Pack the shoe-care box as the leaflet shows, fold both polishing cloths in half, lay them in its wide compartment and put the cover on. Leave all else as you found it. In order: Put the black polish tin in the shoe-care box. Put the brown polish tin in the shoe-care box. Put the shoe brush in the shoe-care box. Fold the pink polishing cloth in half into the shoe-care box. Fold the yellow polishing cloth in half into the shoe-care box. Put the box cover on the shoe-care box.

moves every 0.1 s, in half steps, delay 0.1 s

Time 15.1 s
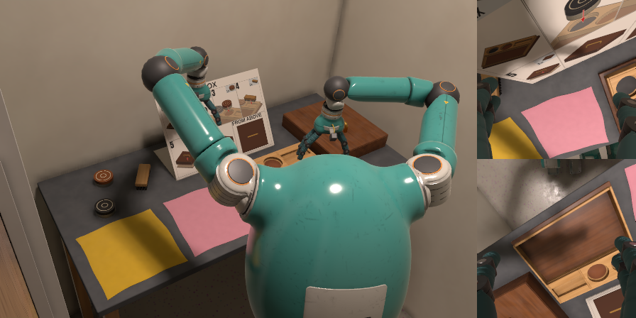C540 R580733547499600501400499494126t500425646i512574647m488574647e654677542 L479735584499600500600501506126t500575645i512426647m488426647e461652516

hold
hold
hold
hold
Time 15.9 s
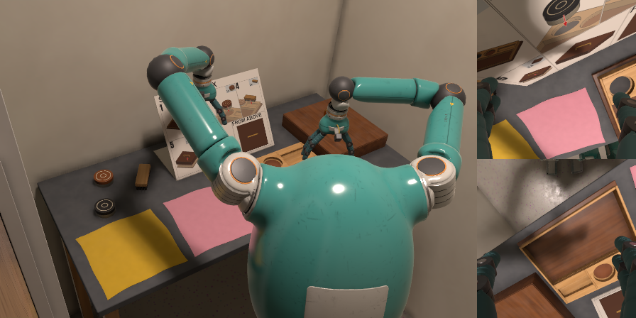C540 R580733547499600501400499495126t500425646i512574647m488574647e656677541 L479735584500600500600500507126t500575645i512426647m488426647e462652516

R533500502t500511500i500489500m500489500 L464512470500470500500t500489500i500511500m500511500e460512471
R536500499t500512500i500488500m500488500 L444520451500454500500t500488500i500512500m500512500e441520454
R528498499t500511499i500489499m500489499 L429522438500442500500t500489500i500511500m500511500e429526438
R514502499t500508499i500490499m500490499 L422530431500434498500t500492500i500511500m500511500e433528435
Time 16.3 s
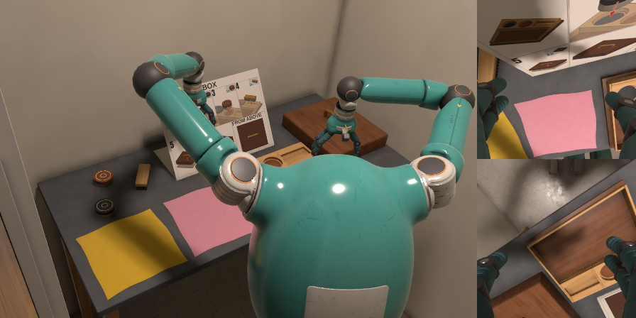C540 R588733547499600501400499495105t500438646i512560647m488560647e662677538 L466740572500600499590501544105t500562646i512439647m488439647e450656507

R502498502t500506500i500489500m500489500 L420524433500432500500t500494500i500511500m500511500e442520427
Rt500506500i500488500m500488500 L423526435500432500500t500495500i500511500m500511500e450520430
Rt500506500i500487500m500487500 L425526435500432500500t500494500i500504500m500504500
Rt500507500i500488500m500488500 L424526433498432500500t500493500i500504500m500504500
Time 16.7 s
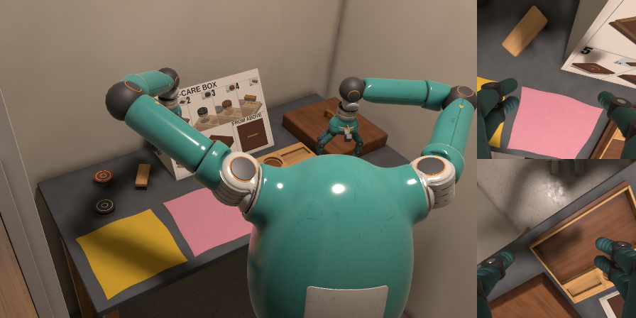C540 R588733547499600501400499495087t500445646i512548647m488548647e663677538 L451745559500600500561500579089t500556646i512450647m488450647e438661491

Rt500508500i500488500m500488500 L422526431498434500500t500492500i500503500m500503500
Rt500508500i500488500m500488500 L415530426500434500500t500499500i500505500m500505500
Rt500509500i500488500m500488500 L411532425500434500500i500502500m500502500
Rt500509500i500495500m500495500 L411530425500434500500t500498500
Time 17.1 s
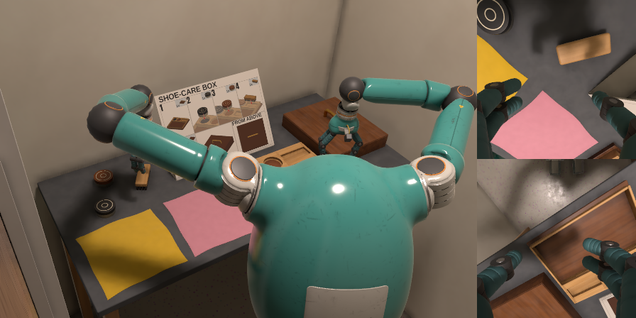C540 R588733547499600501400499495064t500454646i512534647m488534647e663677538 L433751543500600500515500599081t500552646i512453647m488453647e432666474

Rt500509500i500495500m500495500 L415528426500432500500t500492500i500506500m500506500
Rt500511500i500497500m500497500 L418528430500432500500t500497500i500500499m500500499
Rt500501500i500499500m500499500 L422528433500434500500t500495500i500504500m500504500
Rt500506499i500493499m500493499 L437530447500444500500t500502500i500497500m500497500
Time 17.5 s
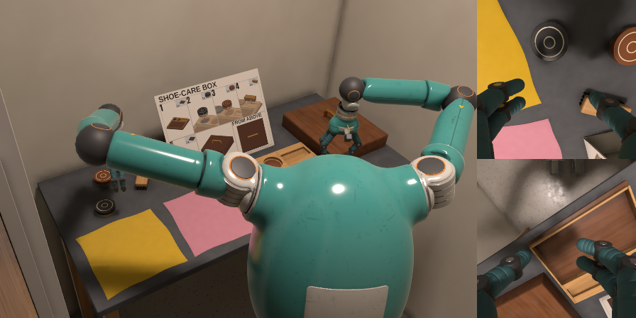C540 R588733547499600501400499495050t500463646i512530647m488530647e663677538 L413758526500600500458500591073t500546646i512456647m488456647e429670460

Rt500503500i500499500m500499500 L454530462498458500500t500501499
Rt500505500 L473530476498478500500
Rt500501500i500501500m500501500 L485528486
Rt500509498i500494499m500494499 L493518495
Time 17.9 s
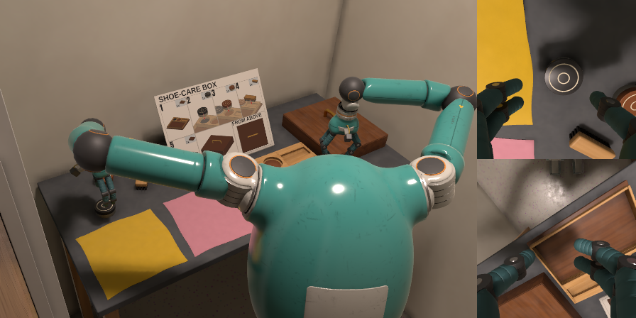C540 R588733547499600501400499495044t500467645i512528646m488528646e663677538 L407764521500600500446501584077t500548645i512453647m488453647e429670460

Rt500502500i500501500m500501500
Rt500505499i500497499m500497499
Rt500498501i500503501m500503501
L500502502
L498518509
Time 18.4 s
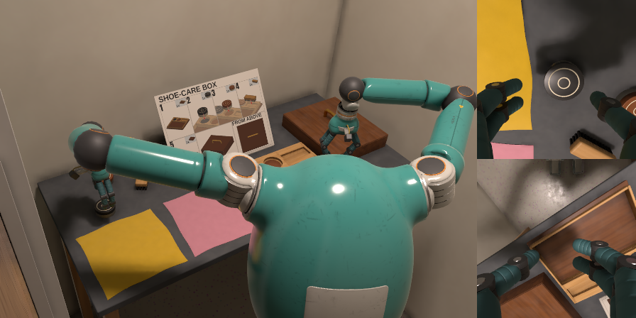C540 R588733547499600501400499495040t500471645i512527647m488527647e663677538 L407765521500600500446500584077t500548645i512453647m488453647e429670460

L497536515502500502500
Ri500501500m500501500 L497548515
L498550511
L499542506e498514531
